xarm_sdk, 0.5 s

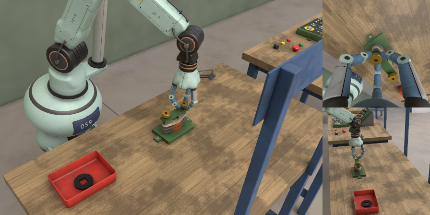R 429 132 102, 0 0 -100, 28 -96 0, 22, tips 0 -20 145, 15 10 145, -14 13 145. Base. Camera 911 -649 791, -47 63 -61, 78 62 5
arm.set_servo_cartesian([428.7, 132.4, 102.4, -179.9, -0.2, 16.1])
arm.set_gripper_position(131)
arm.move_thumb(0.0, -19.5, 145.2)
arm.move_index(15.4, 9.8, 145.3)
arm.move_middle(-13.9, 13.1, 145.1)
base.move(0.0, 0.0, 0.0)

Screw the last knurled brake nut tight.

arm.set_servo_cartesian([428.0, 133.6, 103.2, -179.8, -0.3, -7.1])
arm.set_gripper_position(0)
arm.move_thumb(0.0, -11.5, 142.1)
arm.move_index(3.8, 4.8, 140.2)
arm.move_middle(-4.1, 5.1, 140.0)
base.move(-0.1, 0.0, 0.0)
